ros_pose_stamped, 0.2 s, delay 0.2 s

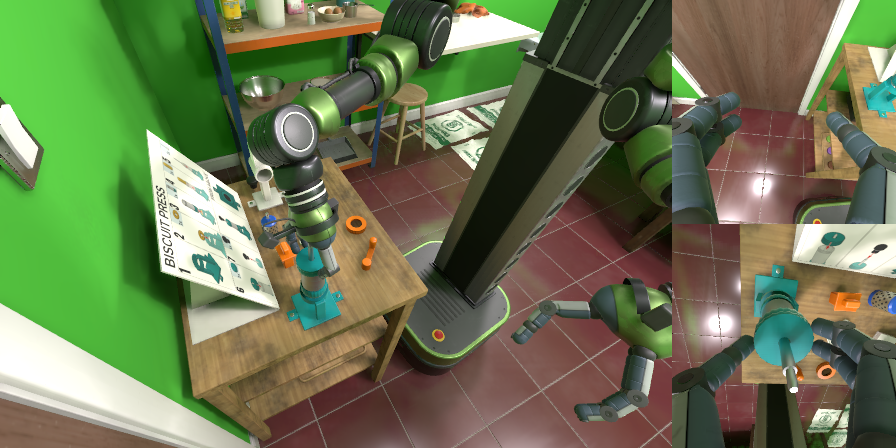R 606 8 198, 1 -11 -99, 10 -99 11, 53, tips 0 -36 145, 12 34 147, -12 34 147. L 437 355 242, 81 -9 -57, -11 -99 0, 82, tips 0 50 146, 12 -49 147, -12 -49 147. Base. Camera 743 302 662, -36 -55 -76, -85 53 1
right_pose: {position: {x: 0.6063, y: 0.0084, z: 0.1976}, orientation: {x: 0.997, y: 0.051, z: 0.003, w: 0.053}}
right_gripper: {position: 0.0527}
right_thumb: {thumb_x: 0.0000, thumb_y: -0.0359, thumb_z: 0.1449}
right_index: {index_x: 0.0115, index_y: 0.0337, index_z: 0.1469}
right_middle: {middle_x: -0.0115, middle_y: 0.0340, middle_z: 0.1469}
left_pose: {position: {x: 0.4375, y: 0.3548, z: 0.2424}, orientation: {x: 0.886, y: -0.050, z: 0.461, w: 0.027}}
left_gripper: {position: 0.0818}
left_thumb: {thumb_x: 0.0000, thumb_y: 0.0501, thumb_z: 0.1457}
left_index: {index_x: 0.0115, index_y: -0.0488, index_z: 0.1470}
left_middle: {middle_x: -0.0115, middle_y: -0.0488, middle_z: 0.1470}
base: {forward: 0.0000, left: 0.0000, turn_left: 0.000}

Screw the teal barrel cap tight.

right_pose: {position: {x: 0.6459, y: -0.0308, z: 0.2638}, orientation: {x: 0.996, y: 0.066, z: 0.054, w: 0.039}}
right_gripper: {position: 0.0664}
right_thumb: {thumb_x: 0.0000, thumb_y: -0.0426, thumb_z: 0.1449}
right_index: {index_x: 0.0115, index_y: 0.0415, index_z: 0.1468}
right_middle: {middle_x: -0.0115, middle_y: 0.0415, middle_z: 0.1469}
left_pose: {position: {x: 0.4374, y: 0.3548, z: 0.2425}, orientation: {x: 0.886, y: -0.050, z: 0.460, w: 0.026}}
left_gripper: {position: 0.0825}
left_thumb: {thumb_x: 0.0000, thumb_y: 0.0503, thumb_z: 0.1457}
left_index: {index_x: 0.0115, index_y: -0.0492, index_z: 0.1470}
left_middle: {middle_x: -0.0115, middle_y: -0.0492, middle_z: 0.1470}
base: {forward: 0.0001, left: 0.0000, turn_left: 0.000}
